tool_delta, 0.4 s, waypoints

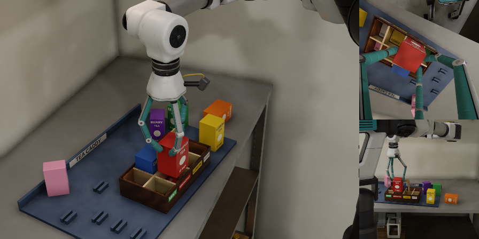R -30 710 951, 0 100 -1, -51 0 -86, 49, tips 0 -58 200, 15 9 200, -15 9 200. Base. Camera 869, 0 55 83, 100 0 0

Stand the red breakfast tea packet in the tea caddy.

R495498514500500499485t500507500i498496499m502496499 B500500500
